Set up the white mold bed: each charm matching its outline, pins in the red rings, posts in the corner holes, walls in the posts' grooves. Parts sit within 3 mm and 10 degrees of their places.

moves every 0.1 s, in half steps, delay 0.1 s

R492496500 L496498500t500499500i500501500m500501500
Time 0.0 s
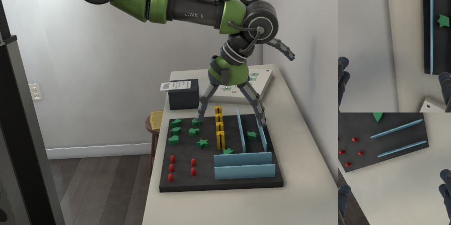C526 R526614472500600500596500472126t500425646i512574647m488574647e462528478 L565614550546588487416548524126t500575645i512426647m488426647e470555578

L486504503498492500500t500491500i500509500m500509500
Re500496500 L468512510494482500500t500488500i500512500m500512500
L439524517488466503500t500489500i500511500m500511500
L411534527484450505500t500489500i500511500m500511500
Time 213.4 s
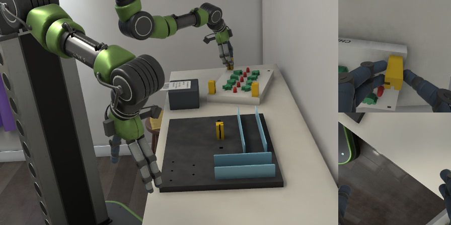C526 R470624439500600500563500422126t500425646i512574647m488574647e421537480 L552651679522597486537505593021t500519645i512481647m488481647e463587620

L496474500t500504500i500496500
L494454494500502500500i500498500
L490440467502510504500
L486438431505520510500t500502501i500499500
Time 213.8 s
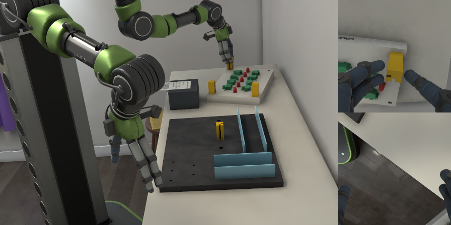C526 R470624439500600500563500422126t500425646i512574647m488574647e421537480 L551646678522597487537504593029t500523645i512477647m488477647e462588620

L480448395509528516500
L477462375511534517500t500501500
L474476363511536517500
L474482359511536517500
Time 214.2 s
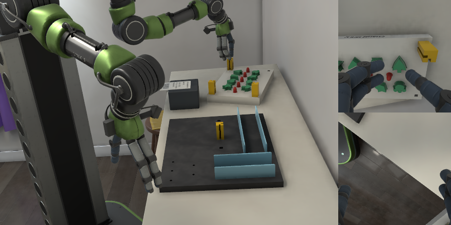C526 R470624439500600500563500422126t500425646i512574647m488574647e421537480 L548638661512599489552503586031t500525646i512477647m488477647e457589614

L474486357511536515500
L474488357513536515500
L472488357513536513500
L474488357515536513500
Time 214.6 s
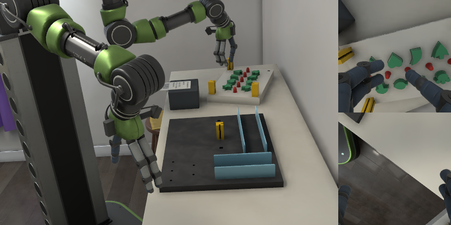C526 R470624439500600500563500422126t500425646i512574647m488574647e421537480 L544636637501600496568502573031t500524645i512476647m488477647e448590608

L474488357515534513500
L474488357515534513500
L472488357515536511500
L472488357517536511500
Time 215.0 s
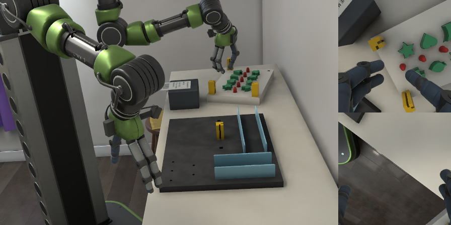C526 R470624439500600500563500422126t500425646i512574647m488574647e421537480 L539634613493600506581502558031t500524645i512476647m488477647e443590607

L472490357517536509500
L474490355517536509500
L474490355516536507500
L474488355518534507500
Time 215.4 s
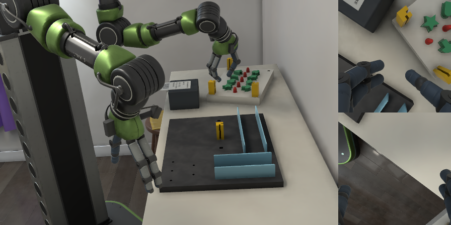C526 R470624439500600500563500422126t500425646i512574647m488574647e421537480 L535633589491598519592501540031t500524645i512476647m488477647e445590607

L472488355518534505500
L472488355518534505500
L470488355518536503500
L470488357520536503500
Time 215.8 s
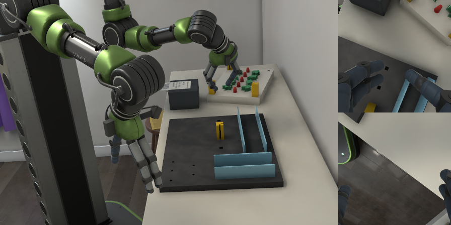C526 R470624439500600500563500422126t500425646i512574647m488574647e421537480 L530631565493594532598500520031t500524645i512476647m488477647e451590602

L470490361520534501500
L473490369518532501500
L478492391514526501500
L483492419510520499500
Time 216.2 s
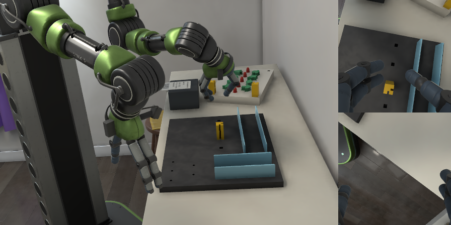C526 R470624439500600500563500422126t500425646i512574647m488574647e421537480 L526629542500590544600499500031t500524645i512476647m488477647e457588590

L487494453
L493496480502506500500
hold
hold
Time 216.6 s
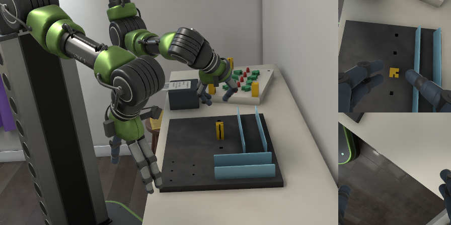C526 R470624439500600500563500422126t500425646i512574647m488574647e421537480 L524629534504588547600499493031t500524645i512476647m488477647e459586583

hold
hold
R494500504e502500498 L500504500
R494514504e502512498 L498516500e502516496
R494532504e502526498 L498534502e502534496
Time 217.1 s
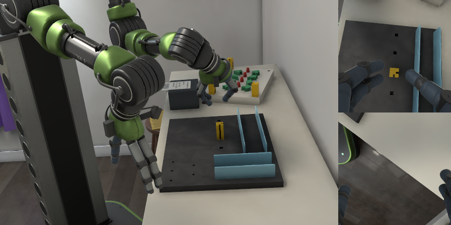C526 R470624439500600500563500422126t500425646i512574647m488574647e421537480 L524629534504588547600500493031t500524645i512476647m488477647e459586583

R494550504e506532494 L498550502e502548498
R496558504e506538494 L500560502e502554498
R496558504e504544496 L500560500e502556498
R496550504e498562502 L498552500e502556496
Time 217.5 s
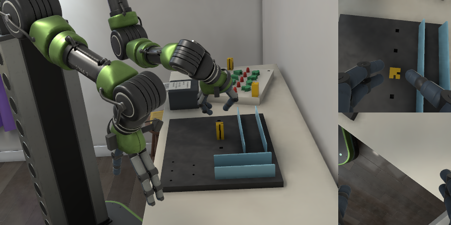C526 R470633439500600500563500422126t500425646i512574647m488574647e422542480 L524638534504588547600500493031t500524645i512476647m488477647e459593583

R496532504e494558504 L498534500e502542496
hold
hold
hold
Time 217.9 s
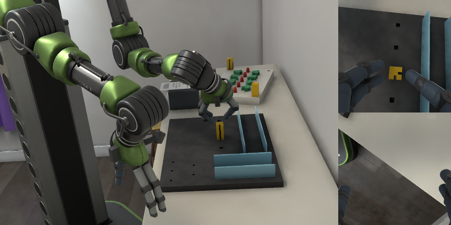C526 R470639439500600500563500422126t500425646i512574647m488574647e421552480 L524643534504588547600500493031t500524645i512476647m488477647e459601583

hold
L500500502
L502504504
L502512504498498500500
R494496504 L500524504
